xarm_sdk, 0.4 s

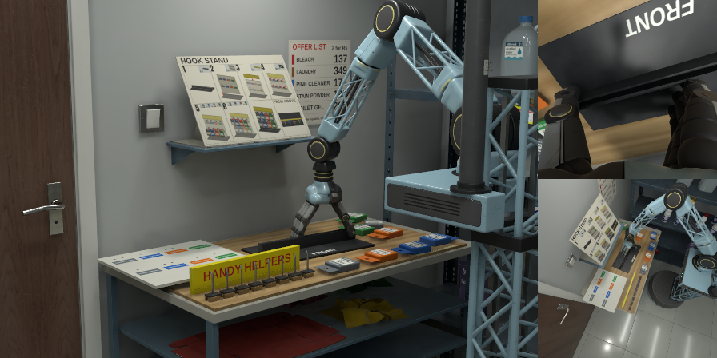R 717 -49 44, 0 -1 -100, 39 92 -1, 152, tips 0 -95 175, 30 93 177, 0 91 178, -30 91 178. Base. Camera -1152 1577 658, 79 -59 -17, -60 -80 0
arm.set_servo_cartesian([717.1, -49.1, 44.4, -179.4, 0.0, 157.0])
arm.set_gripper_position(850)
arm.move_thumb(0.0, -94.5, 175.0)
arm.move_index(30.3, 92.6, 177.4)
arm.move_middle(0.0, 90.8, 177.9)
arm.move_ring(-30.3, 91.0, 178.0)
base.move(0.0, 0.0, 0.0)

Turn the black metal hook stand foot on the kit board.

arm.set_servo_cartesian([718.0, -46.3, 44.5, -179.7, 0.1, 171.3])
arm.set_gripper_position(822)
arm.move_thumb(0.0, -75.5, 182.0)
arm.move_index(30.3, 66.6, 185.4)
arm.move_middle(0.0, 90.3, 178.0)
arm.move_ring(-30.3, 90.9, 178.1)
